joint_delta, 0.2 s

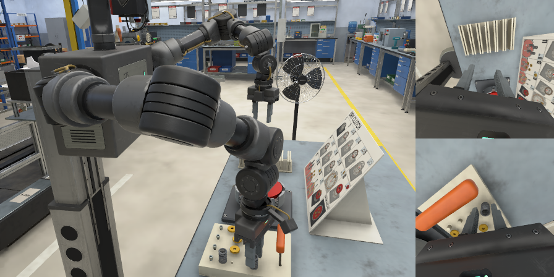R joints 100 36 -126 104 -60 1 1, 502 -295 60, 0 0 -100, -43 -90 0, 29. L joints 119 34 -120 106 -71 19 43, 520 277 222, 0 0 -100, 90 -43 0, 46. Torso joints 817. Base. Camera 493 -869 575, -15 92 -36, 99 15 -2

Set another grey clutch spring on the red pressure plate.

R500500500499500501499471 B500500500
